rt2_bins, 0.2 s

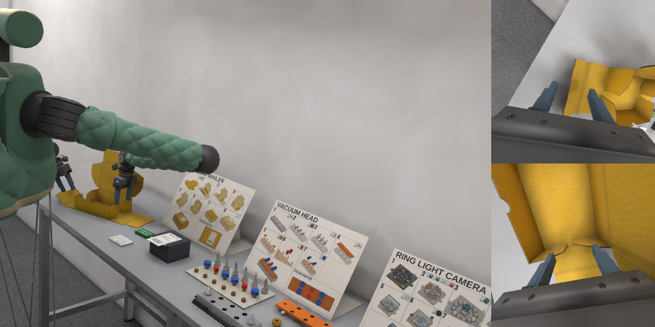R 656 -23 929, 0 11 -99, 100 1 1, 69. L 657 315 904, 21 -38 -90, 0 -92 39, 58. Base. Camera -1047 -1397 1704, 88 40 -25, 44 -89 11

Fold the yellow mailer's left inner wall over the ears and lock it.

0 129 127 127 128 128 128 92 129 110 125 135 128 128 188 128 128 128
